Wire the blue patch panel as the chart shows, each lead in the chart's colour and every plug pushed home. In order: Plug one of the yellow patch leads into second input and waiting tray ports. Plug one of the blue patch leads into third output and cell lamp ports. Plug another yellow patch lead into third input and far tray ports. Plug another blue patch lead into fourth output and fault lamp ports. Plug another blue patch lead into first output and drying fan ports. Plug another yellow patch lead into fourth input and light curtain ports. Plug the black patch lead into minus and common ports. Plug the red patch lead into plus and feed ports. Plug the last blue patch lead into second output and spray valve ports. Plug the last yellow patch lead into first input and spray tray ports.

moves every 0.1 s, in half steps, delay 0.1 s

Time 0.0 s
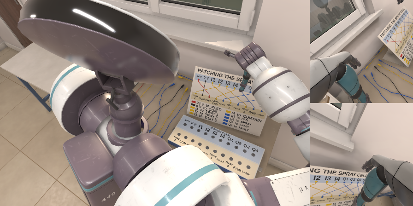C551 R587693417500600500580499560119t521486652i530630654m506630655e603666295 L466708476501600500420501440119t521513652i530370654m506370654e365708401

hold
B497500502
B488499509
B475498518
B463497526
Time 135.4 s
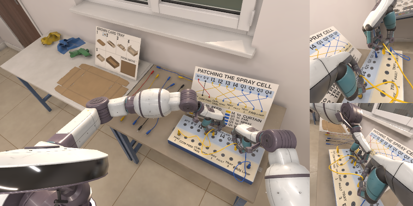C551 R563737358482598494480503598000t524545634i528565636m509556578e574709227 L543749385503597476402498479000t524455634i528435636m509444579e401707402

L500512500
L499514502499500502500
L500514503495500504500
L504518505492500504500
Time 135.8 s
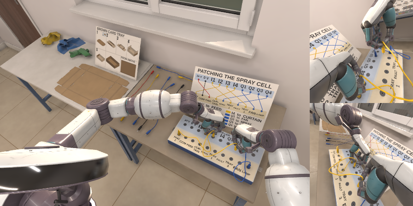C551 R563736358482598494480503598000t524545634i528565636m509556578e574709227 L543751385503597475402497479000t525455634i528435636m509444579e401708402

L502514504493500502500
L499512504496500502500
hold
hold
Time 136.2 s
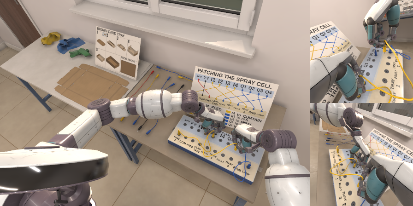C551 R563737358482598494480503598000t524545634i528565636m509556578e574709227 L543753385501596471402495479000t525455634i528435636m509444579e402709401

hold
hold
L501508498515502503500e508486506
L501512496527502507500e514478508
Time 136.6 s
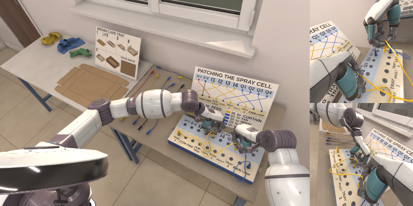C551 R563736358482598494480503598000t524545634i528565636m509556578e574709227 L543753385501596471402495479000t525455634i528435636m509444579e402709401

L502518494531502508500
L501524496528502506500
L500532497516500505500
L497540500
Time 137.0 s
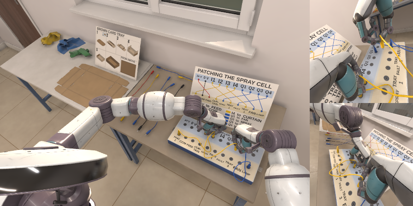C551 R562736358482598494480503598000t524545634i528565636m509556578e574709227 L543754385497600491402495480000t524455633i528435635m509444579e406705403

L498534503502500501500
hold
L497516500
L497508500
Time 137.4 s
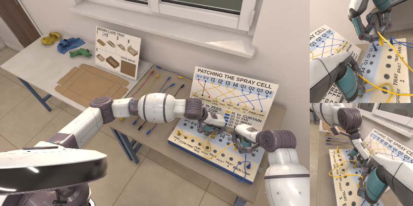C551 R562736358482598494480503598000t524545634i528565636m509556578e574709227 L543756385497600494402495479000t524456633i528435635m509444579e406705402

L497506500
hold
hold
hold
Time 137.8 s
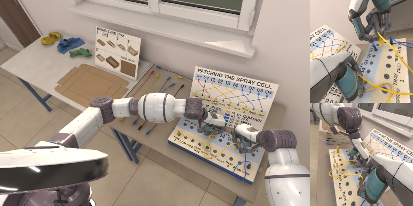C551 R563736358482598494480503598000t524545634i528565636m509556578e574709227 L543756385496600494402495479000t523455634i528434636m509444579e406705402

hold
Lt501496501i500503500m500500501
Lt502508510i497489510m500501506
Lt494525518i495471517m500500507
Lt497529516i494463516m500501508
L500512500t499529509i496470509m500500508
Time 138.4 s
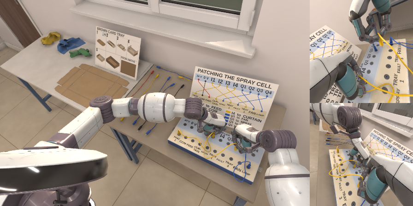C551 R562736358482598494480503598000t524545634i528565636m509556578e574709227 L543756385496600494402495479020t521471648i524416651m509445585e406706402

Lt503521503i499486502m500500506
Lt501515500
L498500499
Lt500503499m500500501
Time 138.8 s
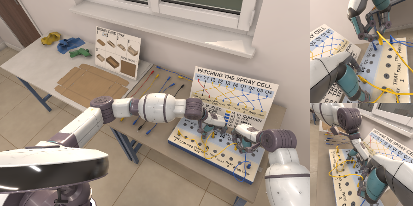C551 R563736358482598494480503598000t524545634i528565636m509556578e574709227 L543756385496600494402495479055t522496654i521395655m509445592e406706402

Lt499500500
Lt500497500
Lt500496500
Lt500495500
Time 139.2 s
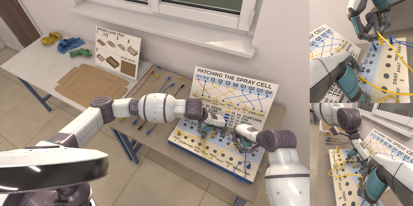C551 R563737358482598494480503598000t524545634i528565636m509556578e574709227 L543757385496600494402495479055t522496653i522394655m509445593e406706402

Lt500496500
Lt499496500
Lt499497500
hold
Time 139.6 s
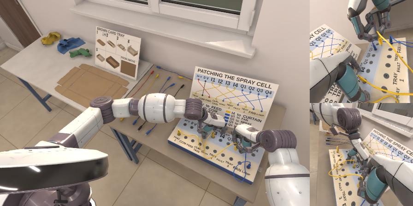C551 R563736358482598494480503598000t524545634i528565636m509556578e574709227 L543757385496600494402495479050t522491653i522394655m509445593e406706402

L500498500t499498500
L500496500
L500492500
R498498496 L499490502
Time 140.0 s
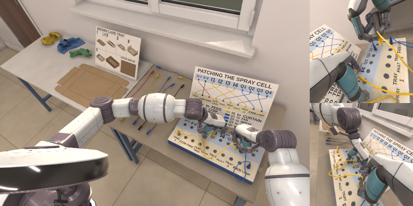C551 R563736358482598494480503598000t524545634i528565636m509556578e574709227 L543756385496600494402495479048t521489653i522394655m509445593e406705402

R493492490 L499484504
R491492486 L499476509
R490500483 L498466513
R490514483 L492462511t499500500e493476512
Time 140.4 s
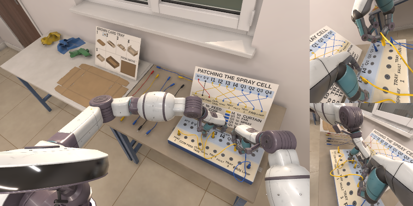C551 R562735356482598494480503598000t524545634i528565636m509556578e574708225 L543753386496600494402495479048t521489653i522394655m509445593e406704403

R492528487 L488460503498500499500e488476513
R495538494 L479462485497500498500t500501500
R497542498 L473468463495500496500t500501500
R500536500 L466474441495500496500
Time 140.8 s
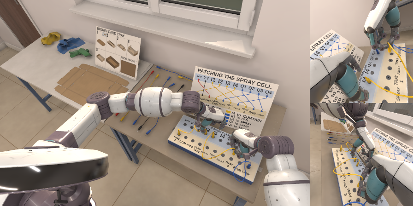C551 R560741353482598494480503598000t524545634i528565636m509556578e573709221 L540744386497600493402496479048t521488653i522394655m509445593e403700405

R501528498 L463478426494500495500
R501520498 L463482426494500495500e473512500
R500514500 L468486432494500495500e477510501
Re501496498 L474488447495500496500
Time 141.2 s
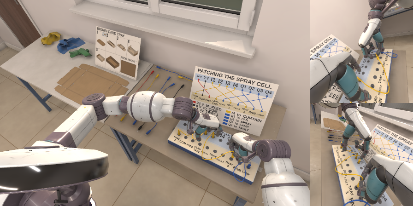C551 R560747353482598494480503598000t524545634i528565636m509556578e572712221 L532739370502599489402499479048t521489653i522394655m509445593e395703406

L482492464
R502500501 L490496480
L497500490497500500500
hold
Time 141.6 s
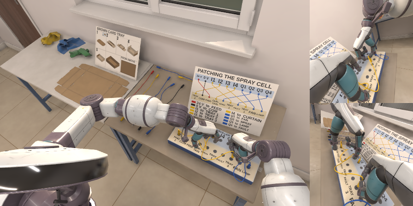C551 R560748353482598494480503598000t524545634i528565636m509556578e572711220 L528738363503599487402500479049t521489653i522394655m509445593e394704405

hold
hold
hold
R496506502
R495512504
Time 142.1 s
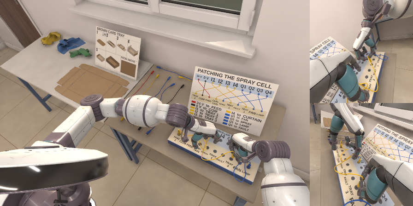C551 R560748353482598494480503598000t524545634i528565636m509556578e572711221 L528737363503599486402500479049t521489653i522394655m509445593e394704405

R498514503
R499512502
R500512500502500501500
R501514498
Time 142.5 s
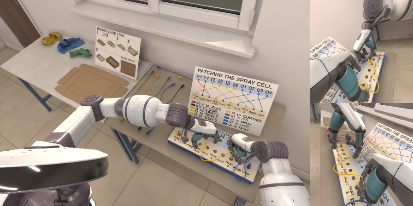C551 R559751354482598494479503598000t524545634i528565636m509556578e571712221 L528737363503599486402500479049t521489653i522394655m509445593e394704405

R502514497505500504500
R502514497507500508500
R504512495
R502510497503500502500
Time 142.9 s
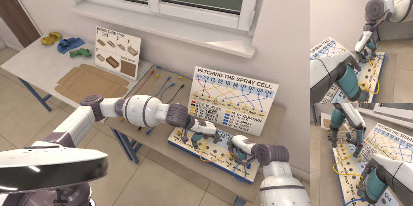C551 R560753354479598497479498598000t524545633i528565636m509556578e570713218 L528737363503599486402500479049t521489653i522394655m509445593e394704405

hold
R500504500
hold
hold
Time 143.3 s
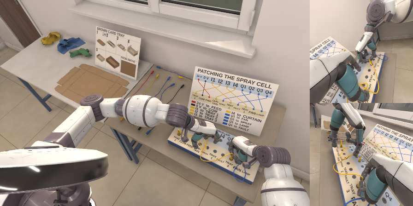C551 R560754353478598498479497598000t524545633i528565636m509556578e570714218 L528737363503599486402500479049t521489653i522394655m509445593e394704405

R498506499501500491500
R497512500504500481500
R496518499504500478500
R497524498503500480500
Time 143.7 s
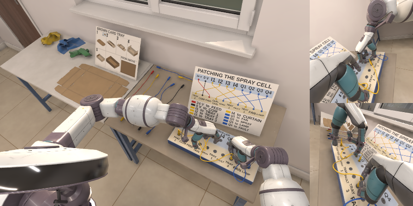C551 R560754354485599500479497598000t524545633i528565636m509556578e570713217 L528737363503599486402500479049t521489653i522394655m509445593e394704405

R498528499
R498532499501500496500
R501532498
R504524498
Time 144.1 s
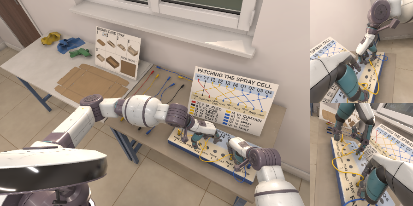C551 R560756354494600502479497598000t523544632i528566635m509556578e570713216 L528737362503599486402500479049t521489653i522394655m509445593e394704405

R501516498
R500508497
R500506497
hold
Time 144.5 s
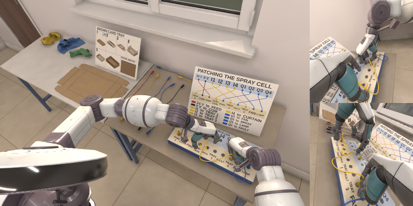C551 R560756354494600502479497598000t523544633i528566635m509556578e570713216 L528737363503599486402500479049t521489653i522394655m509445593e394704405

L500500500
hold
hold
Rt501503501i500497501m500499501 L502488501t501497497i500503497
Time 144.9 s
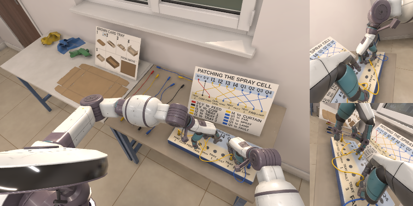C551 R560756354494600502479497598000t523545633i528566635m509556578e570713216 L528737363503599486402500479049t521489653i522394655m509445593e394704405

R498506499t501492511i497512512m500499506 L503472502t502493490i501507491
Rt499475518i495529517m500499510 L504448505t503490483i502509486
R500508497t498469517i494537516m499502509 L502432507t502492484i502509484
R498510499t500470511m499500507 L502422514t501492490i502508490
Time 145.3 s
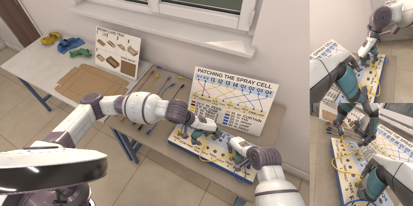C551 R560756353494600501479498598029t522524650i523593653m509555588e570713216 L529727363503599486402500479032t524478637i524406640m509445593e396700407

R502494501t501487503i499513502m500499505 L496422522502500501500t500492496i502509495e506452519
R503484500t499495501 L483442537504500501500t500490499i501509499e486456519
R507476500 L470468552504500501500i501505500
R513464502 L458498568506500502500i500505500
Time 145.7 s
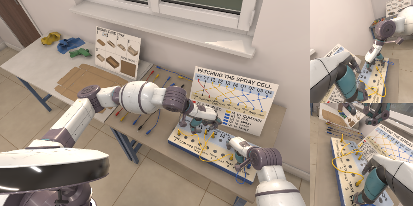C551 R561754353494600501479497598048t522511654i522605655m509554592e570713216 L526715369503599489402501479017t524469633i525416635m509445593e395692410

R519454504 L450518582508498503500t500500499i500504500
R526438502 L445530586508498503500t500500499
R531426495 L444530588508498503500t500498500i500501500e424494502
R531412488 L445530586509498501500t500499500e426492500
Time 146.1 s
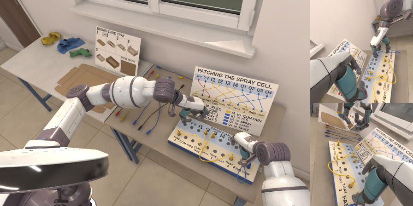C551 R566741353494600502479497598049t521511654i522606655m509554593e574707217 L514720389501600495402500478013t524466633i526420635m509445593e378691411

R526406484 L445530586510500503500i500502500m500500499e430492498
R520412483 L443534585509500504500i500500501m499500500e434496496
R516422485 L444530588509498501500t500499500i500501500e438496494
R511444488 L442532586509498501500t500498500i500499500e439496492
